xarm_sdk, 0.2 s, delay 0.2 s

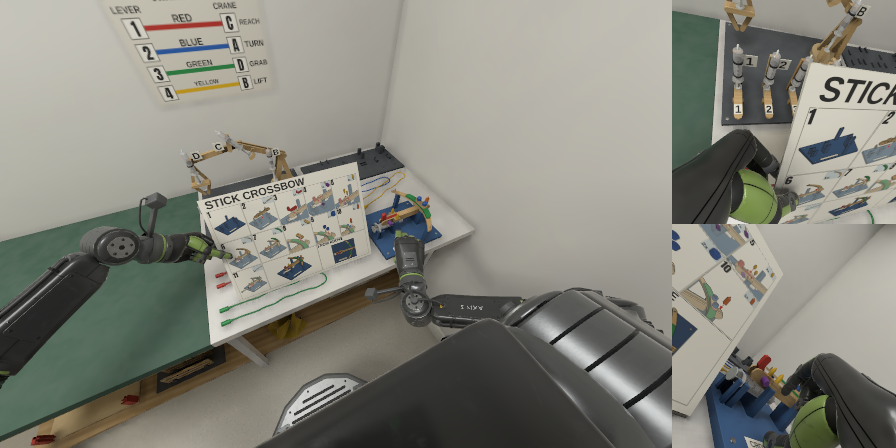R 387 -375 70, 63 -44 -64, 61 -22 76, 28, tips 15 17 124, 15 77 125, 6 43 74, -10 40 66, -21 39 59. L 510 93 135, -32 -73 -61, -87 -4 50, 0, tips 15 -34 125, 17 -52 126, 6 -45 63, -10 -43 56, -22 -42 51. Base. Head -24 49. Camera 93 -33 627, 60 -27 -75, -41 -91 0
right.set_servo_cartesian([387.4, -374.5, 70.3, 129.9, 7.4, 61.3])
right.set_gripper_position(249)
right.move_thumb(14.8, 16.9, 124.4)
right.move_index(15.1, 77.1, 125.4)
right.move_middle(6.3, 43.1, 74.3)
right.move_ring(-10.2, 40.1, 65.7)
right.move_little(-21.0, 39.4, 59.5)
left.set_servo_cartesian([510.0, 92.8, 134.8, 140.7, -37.9, -60.5])
left.set_gripper_position(0)
left.move_thumb(14.7, -34.2, 124.6)
left.move_index(16.6, -52.3, 125.9)
left.move_middle(6.2, -44.6, 62.9)
left.move_ring(-9.9, -42.7, 55.5)
left.move_little(-21.9, -41.9, 50.9)
base.move(0.0, 0.0, 0.0)
head.move(-24.1, 48.7)

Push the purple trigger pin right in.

right.set_servo_cartesian([363.6, -359.3, 86.3, 131.0, 13.7, 55.4])
right.set_gripper_position(250)
right.move_thumb(14.9, 16.8, 124.3)
right.move_index(15.0, 76.9, 125.4)
right.move_middle(6.3, 43.1, 74.4)
right.move_ring(-10.3, 40.0, 65.6)
right.move_little(-20.7, 39.4, 59.5)
left.set_servo_cartesian([510.3, 104.2, 138.7, 140.8, -37.8, -60.6])
left.set_gripper_position(192)
left.move_thumb(14.7, -21.1, 124.6)
left.move_index(14.8, -72.9, 125.9)
left.move_middle(6.3, -42.3, 71.3)
left.move_ring(-9.8, -40.7, 61.5)
left.move_little(-21.6, -40.4, 56.7)
base.move(-0.1, 0.1, 0.0)
